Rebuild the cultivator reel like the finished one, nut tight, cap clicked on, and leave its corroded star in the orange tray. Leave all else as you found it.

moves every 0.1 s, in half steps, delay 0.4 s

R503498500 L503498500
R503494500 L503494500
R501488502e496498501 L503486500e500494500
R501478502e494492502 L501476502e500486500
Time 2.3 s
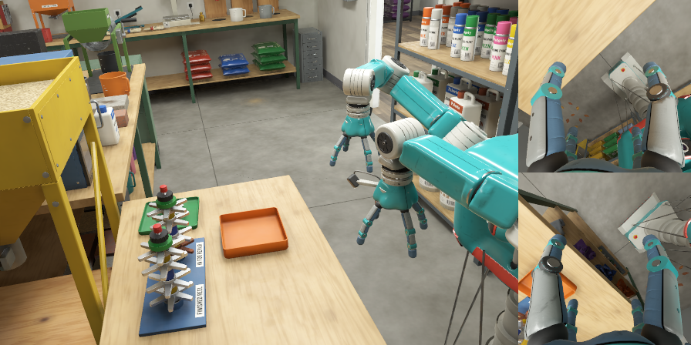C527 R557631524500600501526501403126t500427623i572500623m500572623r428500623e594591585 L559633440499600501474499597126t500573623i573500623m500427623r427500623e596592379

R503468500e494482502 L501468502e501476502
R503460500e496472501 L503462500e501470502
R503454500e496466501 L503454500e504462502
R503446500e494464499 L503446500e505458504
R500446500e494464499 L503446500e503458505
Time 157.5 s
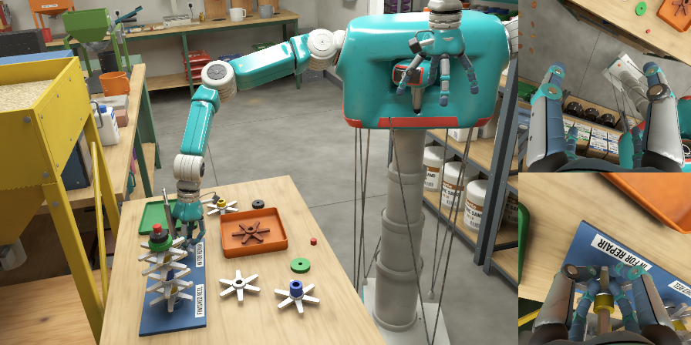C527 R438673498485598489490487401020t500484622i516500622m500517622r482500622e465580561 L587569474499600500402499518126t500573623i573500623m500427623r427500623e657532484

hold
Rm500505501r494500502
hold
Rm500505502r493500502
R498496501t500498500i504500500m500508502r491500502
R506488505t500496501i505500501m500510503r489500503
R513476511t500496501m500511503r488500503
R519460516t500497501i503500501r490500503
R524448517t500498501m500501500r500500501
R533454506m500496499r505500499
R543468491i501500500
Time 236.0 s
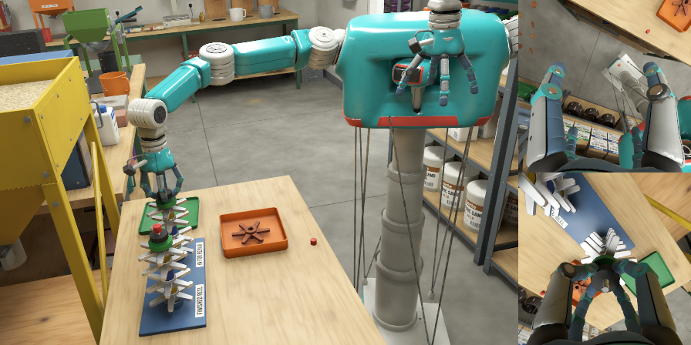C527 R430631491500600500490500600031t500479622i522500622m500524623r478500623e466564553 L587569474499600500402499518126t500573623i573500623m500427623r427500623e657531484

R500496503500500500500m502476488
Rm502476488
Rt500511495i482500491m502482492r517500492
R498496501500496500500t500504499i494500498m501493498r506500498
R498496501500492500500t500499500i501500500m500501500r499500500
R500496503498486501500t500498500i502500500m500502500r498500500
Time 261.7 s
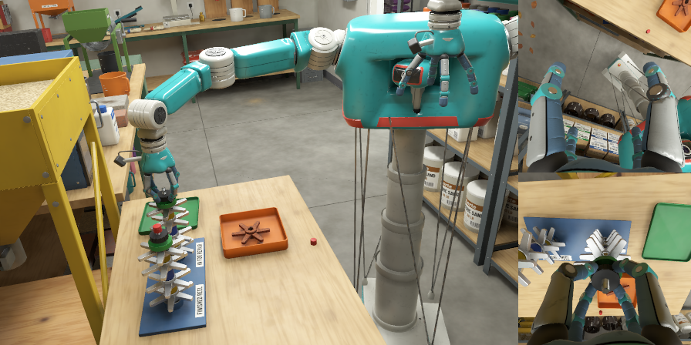C527 R429632491500600500559500581035t500478624i524500624m500526623r477500624e466567554 L587569474499600500402499518126t500573623i573500623m500427623r427500623e657531484

R500496503499534498500
R500496503499560498500
R500496503500584500500
R501496502500600500500
R501496502500604500500e499490498
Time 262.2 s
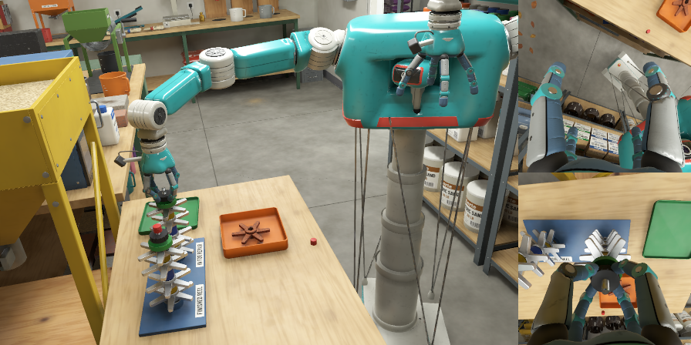C527 R429632492500600500564500577030t500480622i522500622m500523623r478500622e466567553 L587569474499600500402499518126t500573623i573500623m500427623r427500623e657531484

R501496502500592500500
R500496500500572500500
R500496500499552498500
R500496500500538500500
R500496500500530500500
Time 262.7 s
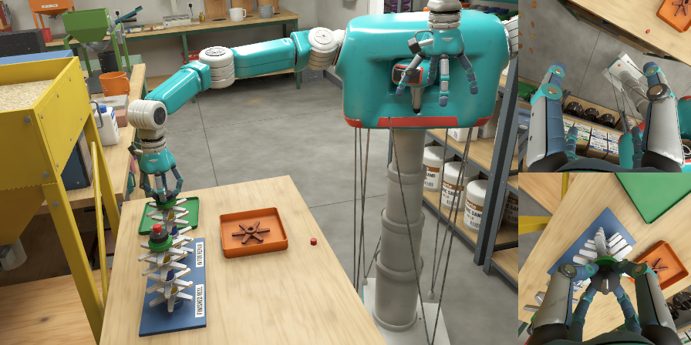C527 R429632492500600500600500507030t500480622i522500622m500523623r478500622e465567554 L587569474499600500402499518126t500573623i573500623m500427623r427500623e657531484

R500496500498524501500
R500496500498516501500
hold
hold
R500496500500526500500
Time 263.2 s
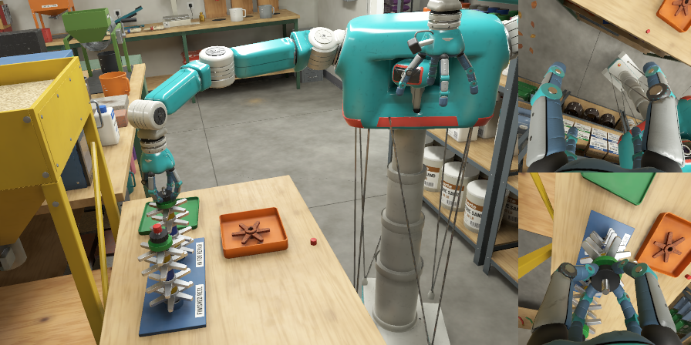C527 R429632492500600500595500469030t500480622i522500622m500523623r478500622e466567553 L587569474499600500402499518126t500573623i573500623m500427623r427500623e657531484

R500496500499552498500
R500496500499574498500i468501480r531501480
R502496499500586500500i468501479r531501480
R502496499500578500500t500521488i468501480r531501481
R499496498500560500500i468501479r531501480
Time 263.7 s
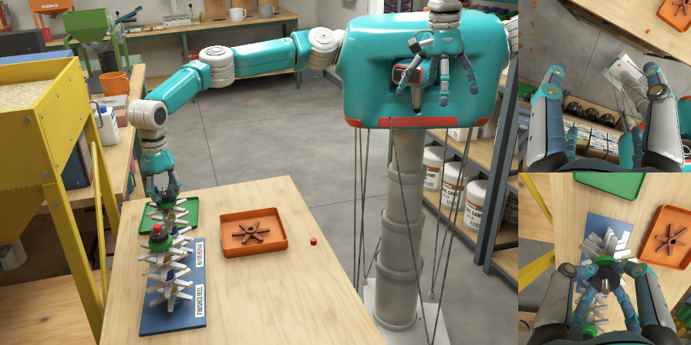C527 R429632492500600500589500455030t500480622i522500622m500523623r479500622e465566554 L587569474499600500402499518126t500573623i573500623m500427623r427500623e657531484

R499496498500546500500i468501479r531501480
R499496498498538501500i468501480r531501481
R499496498498530501500i468501480r530501481
R499496498500522500500i468501480r530501481
Ri468502480r530502481
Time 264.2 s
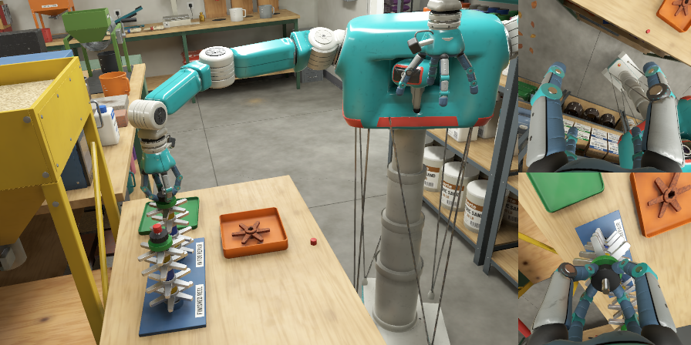C527 R429632492500600501549501413029t500480622i522500622m500523623r479500622e465567554 L587569474499600500402499518126t500573623i573500623m500427623r427500623e657531484

Ri468502480r530502481
R499496498497508500500i468502480r530502481
Ri468502480r530502481
Ri468502480m501467480r530502481
Rt500517491i474501486m501474486r524501487
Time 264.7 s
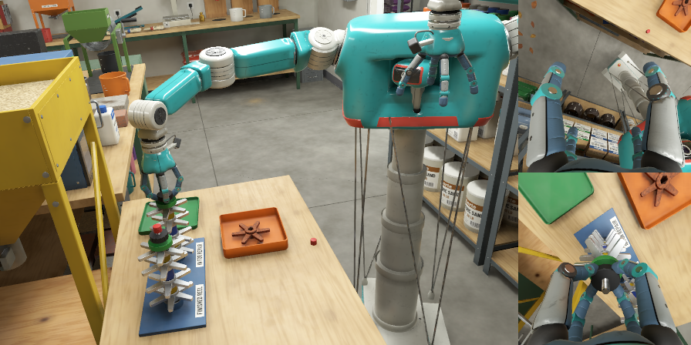C527 R429632492500600501535501406030t500480622i522500622m500523623r479500622e466567554 L587569474499600500402499518126t500573623i573500623m500427623r427500623e657531484

Rt500506498i490501497m500490497r509500497
Rt500499500i501500500m500501500r499500500
Rt500498500i502500500m500502500r498500500
Rt500498499i502500499m500503499r497500499
Rt500497500i502500500m500504500r496500500
Rt500491500i508500500m500508500r491500501
Rt500491500i509500500
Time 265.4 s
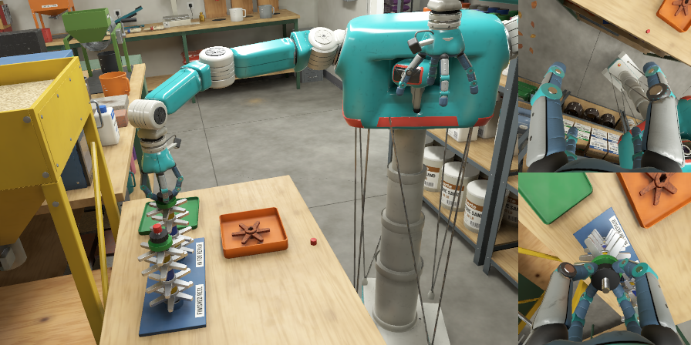C527 R429632492500600500533500406032t500478623i524500623m500524623r478500623e465567554 L587569474499600500402499518126t500573623i573500623m500427623r427500623e657531484

Rt500494500i505500500r494500501
hold
Rr498500500
hold
hold
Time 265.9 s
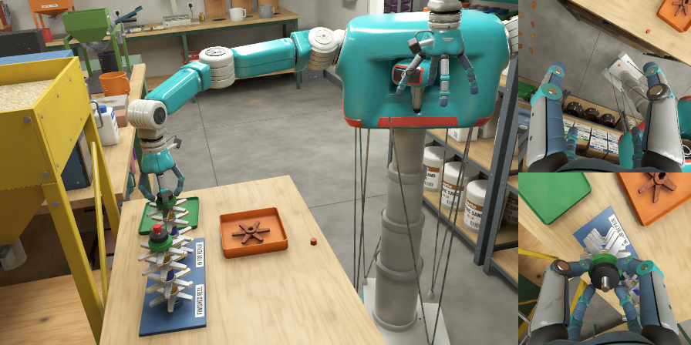C527 R429632491500600500532500405048t500469623i532500623m500531623r470500623e465567554 L587569474499600500402499518126t500573623i573500623m500427623r427500623e657531484

R500476503
R502454503
R507442503500502500500e499468508 Le498500501
R515444504500506500500
R529450506500518500500
R547458508500528500500
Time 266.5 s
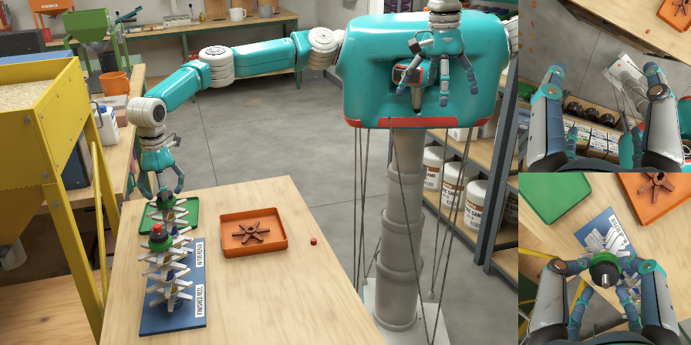C527 R429629491500600500531500405052t500467623i533500623m500533623r467500623e465566554 L587569474499600500402499518126t500573623i573500623m500427623r427500623e657531484

R570460509502540499500
R586466510502548499500t500503500i496500500m500496500r504500500
R593488510500554500500t500508500i492500500m500492500r508500500
R593514510500556500500t500506499i490500498m500491498r510500498
R590540510500556497500t500501500i497500500m500498500r502500500
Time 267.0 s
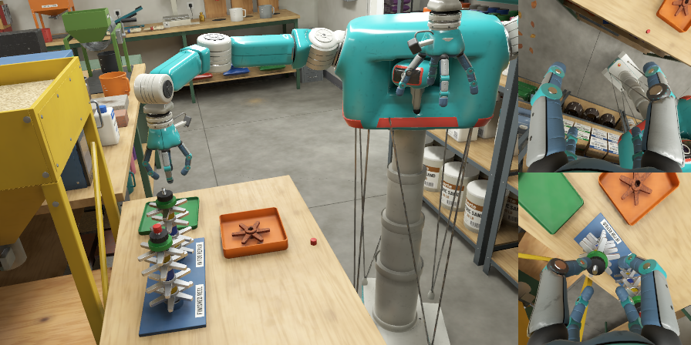C527 R437616492500600500516500401052t500467623i533500623m500533623r467500623e464558559 L587569474499600500402499518126t500573623i573500623m500427623r427500623e657531484

R585556509500554497500t500504500i496500500m500496500r504500500
R585566509499554498500t500503501m500498501
R587566509500554500500t500504501m500497501e500512490
R586566510500554500500t500506497i489500496m500490496r511500496e502520479
R586566507500554500500t500515493i477500489m500477489r523500489
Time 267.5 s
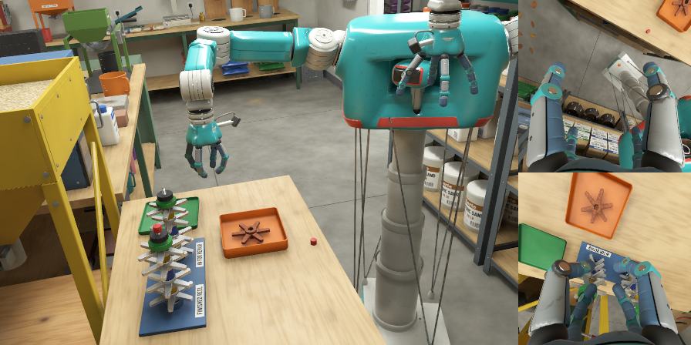C527 R461619495500600500467500406040t500473622i526500623m500526622r474500622e463555567 L587569474499600500402499518126t500573623i573500623m500427623r427500623e657531484

R586568510499554498500t500499501i501500501m500501501r498500501
R585566509499554498500t500495503r491500504
R585566509500554500500
R587566509500554500500
R586566510500554500500
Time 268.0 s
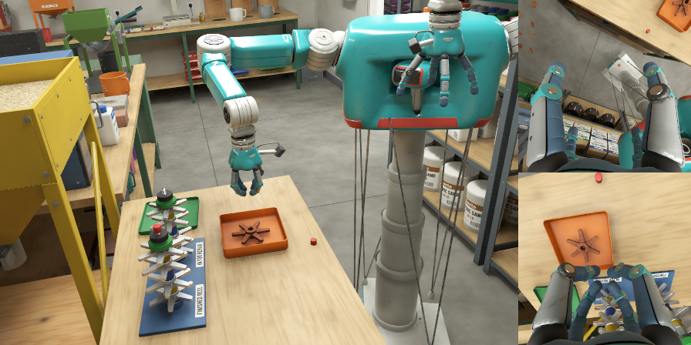C527 R483636497499600501430500429019t500482620i514500619m500515619r486500619e463560563 L587569474499600500402499518126t500573623i573500623m500427623r427500623e657532484

R585566509500554500500
R582564508498552501500i501500500
R576560507497548500500
R559546507499538498500
R541530505500526500500
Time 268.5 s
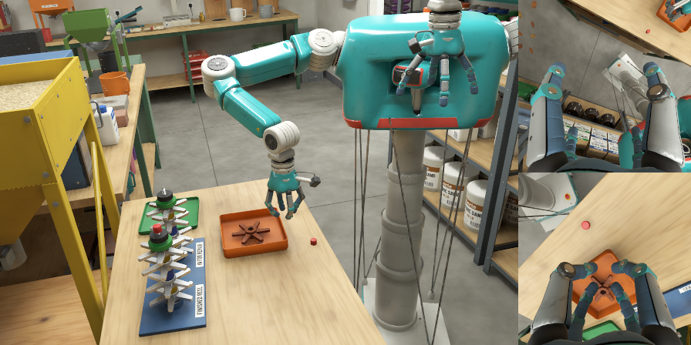C527 R508656499500600501403500476031t500478623i522500623m500522623r478500623e466574553 L587569474499600500402499518126t500573623i573500623m500427623r427500623e657531484

R520514503500514500500
hold
hold
R501496502
hold
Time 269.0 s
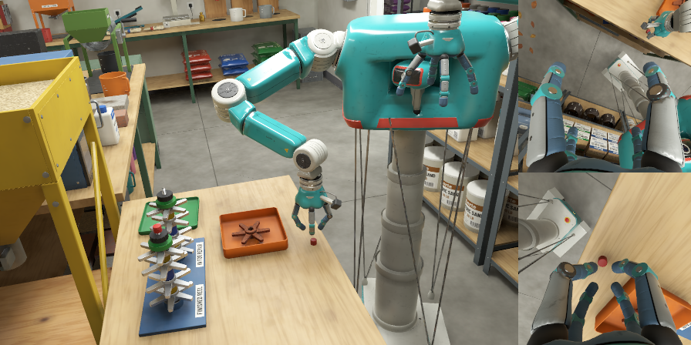C527 R524669501500600500400500510032t500478623i523500623m500523623r477500623e473589545 L587569474499600500402499518126t500573623i573500623m500427623r427500623e657532484

hold
hold
R498512501
R500526503
R502538503
R501542502e512520496
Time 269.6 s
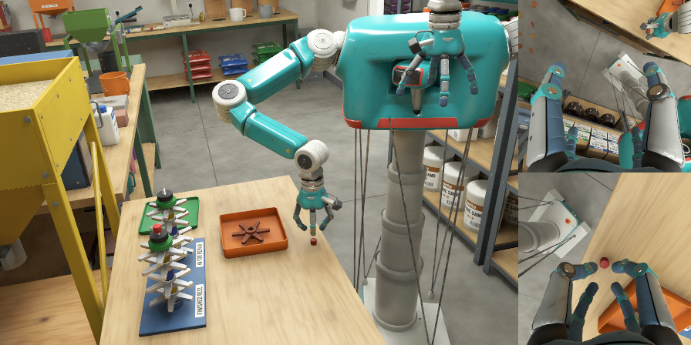C527 R525669501500600500401500511032t500478623i523500623m500523623r477500623e473590545 L587569474499600500402499518126t500573623i573500623m500427623r427500623e657532484

R500536503
R501524502
R501512502
R500502500
hold
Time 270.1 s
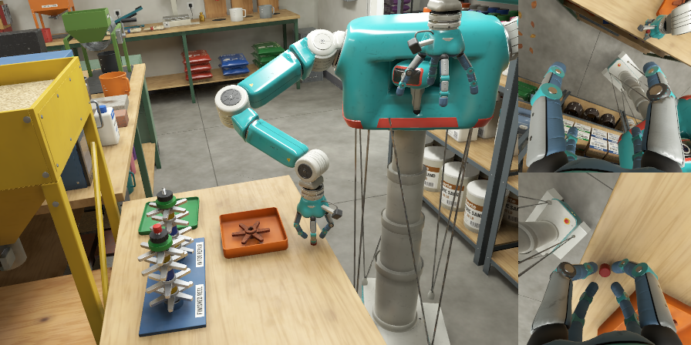C527 R525677501500600501401500511032t500478623i523500623m500523623r477500623e475594545 L587569474499600500402499518126t500573623i573500623m500427623r427500623e657531484

Rt500505500i495500500m500495500r505500500
hold
Rt500505500i495500500m500495500r505500500
Rt500505500i495500500m500494500r505500500
Rt500505500i495500500m500495500r505500500
Rt500505500i495500500m500494500r505500500
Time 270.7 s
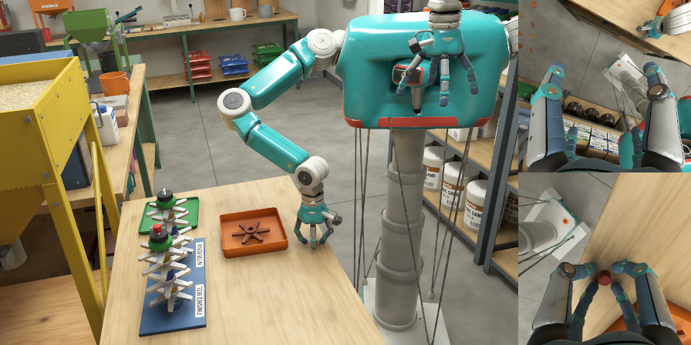C527 R525681501500600500401500511030t500479623i522500623m500522623r478500623e476596545 L587569474499600500402499518126t500573623i573500623m500427623r427500623e657531484

Rt500505500i495500500m500494500r505500500
Rt500500499i495500500m500499500r506500500
Rt500503498i496500498m500495497r505500498
Rt500507496i490500494m500489494r510500494
Rt500511495i485500491m500484491r515500491
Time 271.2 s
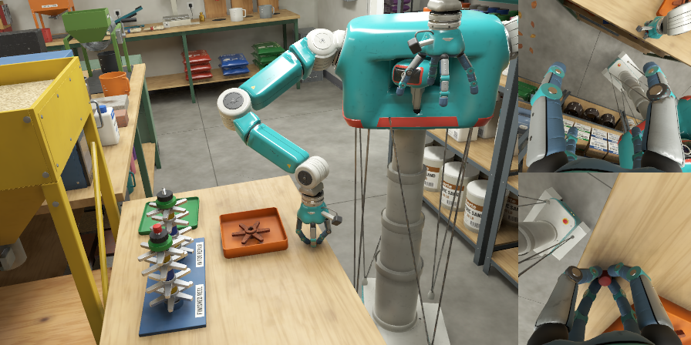C527 R525681501500600500401500511015t500486623i515500623m500515624r485500623e476596545 L587569474499600500402499518126t500573623i573500623m500427623r427500623e657531484

Rt500511494
Rt500510495
hold
hold
R498478501
